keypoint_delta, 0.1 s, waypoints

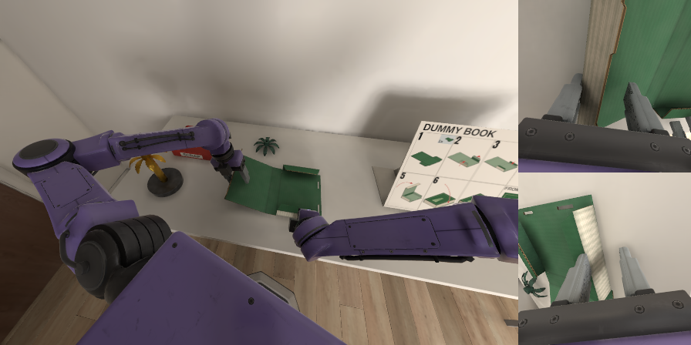R 137 547 213, 10 86 51, -15 52 -84, 39. L -74 518 362, 26 97 -4, 95 -26 -17, 55. Base. Head 30 53. Camera 582, 0 80 60, 100 0 0

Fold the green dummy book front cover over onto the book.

R501502502497507493499500499 L581402486495502500503499498 B500500500 E497500
